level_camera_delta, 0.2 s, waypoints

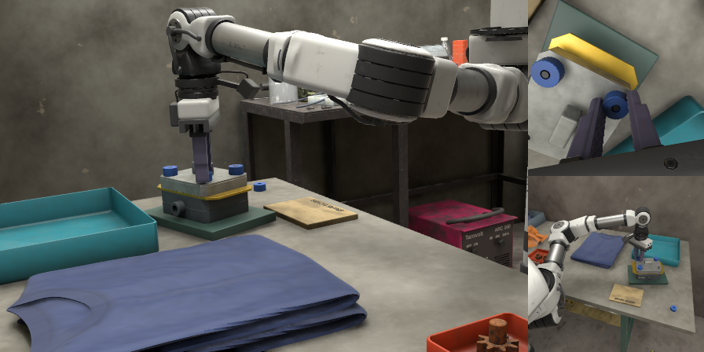R -109 228 1071, -1 100 1, -8 1 -100, 23. Base. Camera 328, -1 22 98, 100 6 0

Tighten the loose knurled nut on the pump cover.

R501500499500501500511 B500500500
